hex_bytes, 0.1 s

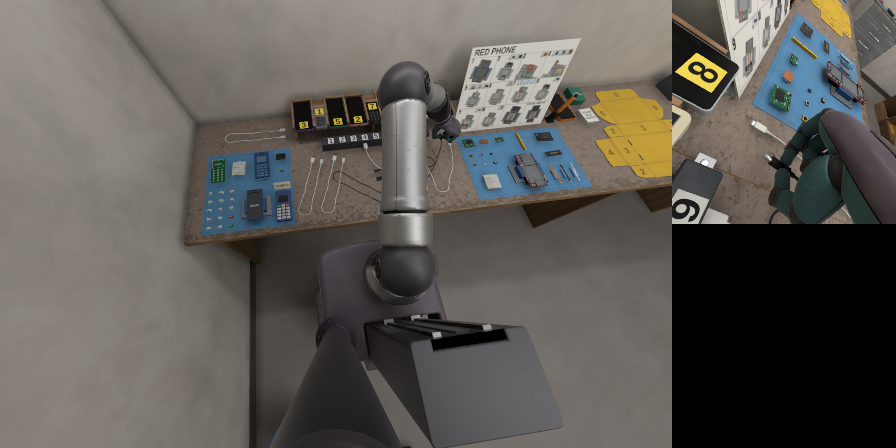R 428 730 653, 0 100 1, 100 0 3, 0, tips 18 35 106, 19 53 108, 6 45 63, -10 43 56, -22 42 51. Base. Camera 793, 0 93 36, 100 0 0

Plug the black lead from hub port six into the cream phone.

8A87BA8027FF81C7BAFFF800800800800800800800800800800800800800800800800800800
